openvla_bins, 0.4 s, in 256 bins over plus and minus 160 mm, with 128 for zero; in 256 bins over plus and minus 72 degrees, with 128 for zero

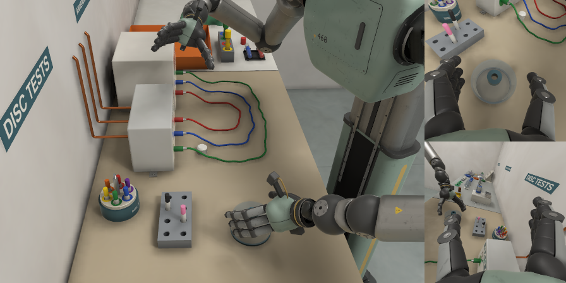R -71 -230 1024, -9 67 -74, -90 -38 -23, 126, tips 0 -75 145, 23 74 147, 0 74 147, -23 74 147. L 102 162 948, -55 10 83, 74 -41 53, 121, tips 0 70 145, 23 -68 147, 0 -68 147, -23 -68 147. Base. Camera 790, 2 -79 -62

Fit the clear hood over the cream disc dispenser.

128 128 128 128 128 128 255 128 128 128 128 128 128 128 128 128 128 128 128 128 145 141 128 128 128 229 128 128 128 128 130 128 128 130 128 128 129 128 128 128 128
